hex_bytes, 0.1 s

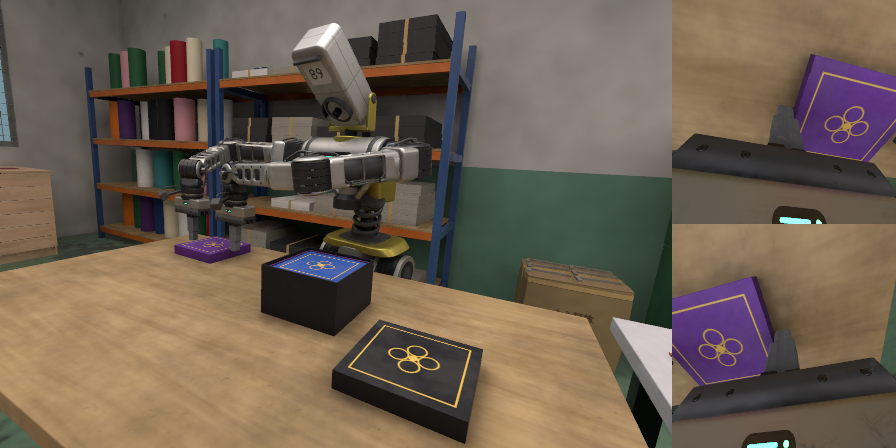R -438 260 1025, 0 100 0, -86 0 51, 0. L -277 260 928, 0 100 0, -86 0 50, 0. Base. Camera 1097, 1 19 98, 100 -5 0

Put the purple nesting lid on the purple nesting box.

7FC7FF812800800800FFF7F680C812800800800FFF800800800
